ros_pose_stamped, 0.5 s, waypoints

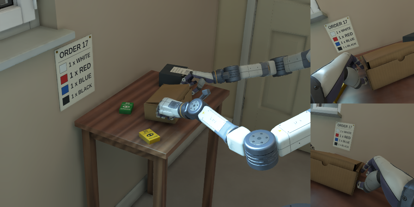R 658 -158 57, 59 39 -71, 81 -18 56, 16, tips 13 24 124, 15 68 125, 7 43 74, -10 40 66, -22 39 60. L 702 65 53, 34 -47 -81, -88 15 -45, 16, tips 14 -25 124, 15 -68 125, 7 -44 75, -10 -40 67, -22 -39 60. Base. Camera 415 1551 927, 19 -86 -48, -97 -23 2
right_pose: {position: {x: 0.6582, y: -0.1578, z: 0.0574}, orientation: {x: 0.670, y: 0.637, z: 0.375, w: 0.065}}
right_gripper: {position: 0.0163}
right_thumb: {thumb_x: 0.0130, thumb_y: 0.0242, thumb_z: 0.1240}
right_index: {index_x: 0.0147, index_y: 0.0679, index_z: 0.1252}
right_middle: {middle_x: 0.0067, middle_y: 0.0432, middle_z: 0.0743}
right_ring: {ring_x: -0.0101, ring_y: 0.0400, ring_z: 0.0659}
right_little: {little_x: -0.0215, little_y: 0.0389, little_z: 0.0597}
left_pose: {position: {x: 0.7023, y: 0.0648, z: 0.0530}, orientation: {x: 0.577, y: -0.757, z: 0.305, w: 0.011}}
left_gripper: {position: 0.0158}
left_thumb: {thumb_x: 0.0141, thumb_y: -0.0250, thumb_z: 0.1240}
left_index: {index_x: 0.0155, index_y: -0.0680, index_z: 0.1253}
left_middle: {middle_x: 0.0066, middle_y: -0.0436, middle_z: 0.0747}
left_ring: {ring_x: -0.0100, ring_y: -0.0397, ring_z: 0.0665}
left_little: {little_x: -0.0216, little_y: -0.0390, little_z: 0.0600}
base: {forward: 0.0000, left: 0.0000, turn_left: 0.000}

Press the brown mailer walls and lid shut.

right_pose: {position: {x: 0.6659, y: -0.1578, z: 0.0831}, orientation: {x: 0.715, y: 0.631, z: 0.298, w: -0.043}}
right_gripper: {position: 0.0155}
right_thumb: {thumb_x: 0.0191, thumb_y: 0.0258, thumb_z: 0.1247}
right_index: {index_x: 0.0143, index_y: 0.0680, index_z: 0.1252}
right_ring: {ring_x: -0.0102, ring_y: 0.0399, ring_z: 0.0658}
right_little: {little_x: -0.0206, little_y: 0.0390, little_z: 0.0592}
left_pose: {position: {x: 0.7090, y: 0.0620, z: 0.0794}, orientation: {x: 0.612, y: -0.756, z: 0.206, w: 0.101}}
left_gripper: {position: 0.0155}
left_thumb: {thumb_x: 0.0176, thumb_y: -0.0247, thumb_z: 0.1241}
left_index: {index_x: 0.0155, index_y: -0.0690, index_z: 0.1253}
left_middle: {middle_x: 0.0065, middle_y: -0.0436, middle_z: 0.0748}
left_ring: {ring_x: -0.0100, ring_y: -0.0397, ring_z: 0.0666}
left_little: {little_x: -0.0214, little_y: -0.0390, little_z: 0.0601}
base: {forward: 0.0004, left: -0.0001, turn_left: 0.000}
